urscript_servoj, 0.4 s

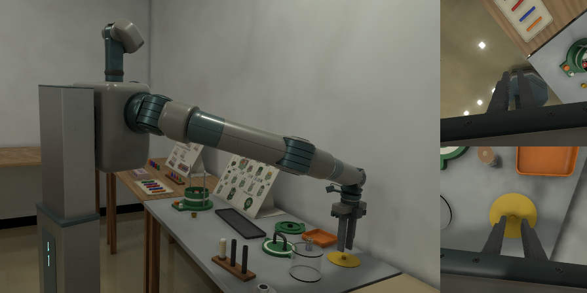R joints 67 61 -83 61 -93 73 -75, 613 -631 810, 0 0 -100, 97 -26 0, 31. L joints 107 84 -94 132 100 -99 -90, 392 435 1077, 0 0 -100, 67 -74 0, 16. Torso joints 746. Base. Camera -546 -1138 1348, 70 70 -16, 71 -70 4
servoj([1.1677, 1.0625, -1.4557, 1.0626, -1.6222, 1.2665, -1.3167]) # right
rq_move(194) # right
servoj([1.8623, 1.4654, -1.6353, 2.2985, 1.7447, -1.7193, -1.5631]) # left
rq_move(223) # left
set_torso([0.746])
set_base([0.000, 0.000, 0.0000])

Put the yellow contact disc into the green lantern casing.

servoj([1.1179, 1.0348, -1.4564, 1.0139, -1.6172, 1.2121, -1.3392]) # right
set_base([0.000, 0.000, -0.0003])
